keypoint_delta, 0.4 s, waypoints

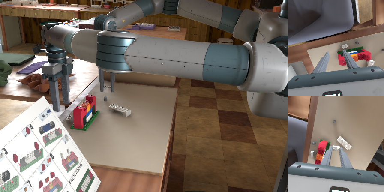R -136 455 1089, 0 100 0, 100 0 -2, 30. L -289 465 951, 0 100 0, 26 0 97, 58. Base. Camera 580, 1 41 91, 100 -3 0

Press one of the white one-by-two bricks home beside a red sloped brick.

R428500462507500508486501495 L483523473477499504523500498 B500500500
